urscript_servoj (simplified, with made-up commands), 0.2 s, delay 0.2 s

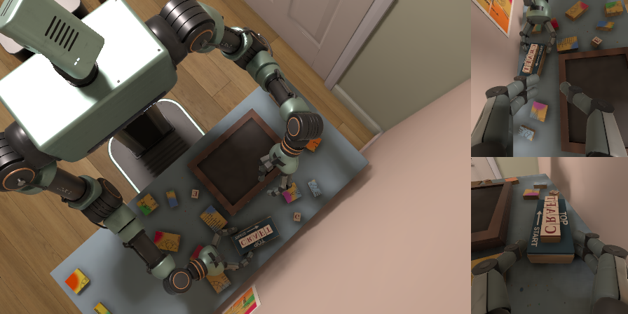R joints 14 -6 69 57 -76 -1, 527 17 26, 16 87 -47, 98 -17 1, 72, tips 0 -45 145, 12 44 147, -12 44 147. L joints 2 28 118 65 -92 18, 444 189 161, 19 -61 -77, -97 1 -24, 32, tips 0 25 145, 12 -24 146, -12 -25 147. Torso joints 756. Base. Camera 478 39 1361, -13 11 -99, 64 77 0
right: servoj([0.2530, -0.1091, 1.1960, 0.9926, -1.3216, -0.0157])
right: rq_move(109)
right: set_thumb([0.000, -0.045, 0.145])
right: set_index([0.012, 0.044, 0.147])
right: set_middle([-0.012, 0.044, 0.147])
left: servoj([0.0321, 0.4926, 2.0675, 1.1280, -1.6135, 0.3134])
left: rq_move(189)
left: set_thumb([0.000, 0.025, 0.145])
left: set_index([0.012, -0.024, 0.146])
left: set_middle([-0.012, -0.025, 0.147])
set_torso([0.756])
set_base([0.000, 0.000, 0.0000])

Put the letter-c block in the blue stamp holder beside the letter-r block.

right: servoj([0.2544, -0.1057, 1.1944, 0.9960, -1.3225, -0.0164])
right: rq_move(87)
right: set_thumb([0.000, -0.054, 0.145])
right: set_index([0.012, 0.052, 0.147])
right: set_middle([-0.012, 0.053, 0.147])
left: rq_move(167)
left: set_thumb([0.000, 0.034, 0.145])
left: set_index([0.012, -0.033, 0.146])
left: set_middle([-0.012, -0.033, 0.147])
set_base([0.000, 0.000, -0.0001])
